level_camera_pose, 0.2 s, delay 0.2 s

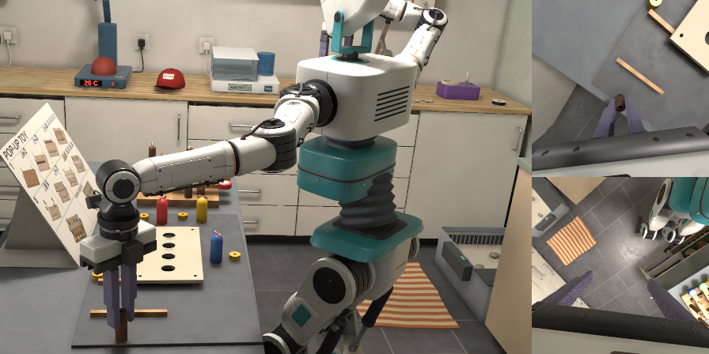R 253 382 2083, 0 100 0, -63 0 -78, 128. L -216 636 959, 1 100 0, 63 0 78, 21. Base. Camera 693, 2 35 94, 100 -7 0
R563595771500600500437500422128 L446659490501600500563500578021 B500500500

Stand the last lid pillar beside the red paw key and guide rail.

L446654493500600500561500579000
